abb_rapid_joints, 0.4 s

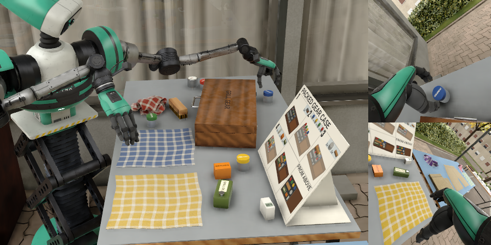R joints 100 26 -77 111 -121 97 -101, 483 7 1045, 0 0 -100, 100 0 0, 96, tips 15 -12 123, 21 106 124, 4 106 125, -13 107 122, -28 104 102. L joints 13 65 39 50 33 -61 13, 324 871 908, 4 8 -100, -42 -90 -9, 60, tips 15 -9 124, 24 -84 126, 6 -84 125, -10 -40 66, -22 -39 60. Torso joints 235. Base. Camera 1545 -617 1702, -69 56 -46, 64 77 -3
T_ROB_R: MoveAbsJ [99.8,26.4,-77.4,110.8,-120.5,96.7,-100.9], vmax, fine, tool0;
T_ROB_R: g_MoveTo 96.0;
T_ROB_R: Set_thumb [14.9,-12.0,123.1];
T_ROB_R: Set_index [21.1,105.6,124.2];
T_ROB_R: Set_middle [3.9,106.3,125.3];
T_ROB_R: Set_ring [-12.5,106.7,121.6];
T_ROB_R: Set_little [-28.2,104.3,102.2];
T_ROB_L: MoveAbsJ [12.6,64.7,38.8,49.9,32.9,-60.6,12.7], vmax, fine, tool0;
T_ROB_L: g_MoveTo 60.0;
T_ROB_L: Set_thumb [15.1,-9.3,124.5];
T_ROB_L: Set_index [24.0,-84.2,125.6];
T_ROB_L: Set_middle [6.5,-84.4,125.5];
T_ROB_L: Set_ring [-9.9,-40.0,65.9];
T_ROB_L: Set_little [-21.7,-39.3,59.8];
Set_torso [234.8];
Set_base [0.0,0.0,0.0];

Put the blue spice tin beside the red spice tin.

T_ROB_L: MoveAbsJ [13.6,64.3,37.5,49.0,32.7,-59.2,12.9], vmax, fine, tool0;
T_ROB_L: g_MoveTo 59.8;
T_ROB_L: Set_thumb [15.2,-9.5,124.5];
T_ROB_L: Set_index [24.0,-84.4,125.6];
T_ROB_L: Set_middle [6.4,-84.0,125.5];
T_ROB_L: Set_ring [-9.9,-40.2,65.6];
T_ROB_L: Set_little [-21.6,-39.3,59.9];
Set_base [-0.1,0.1,0.0];
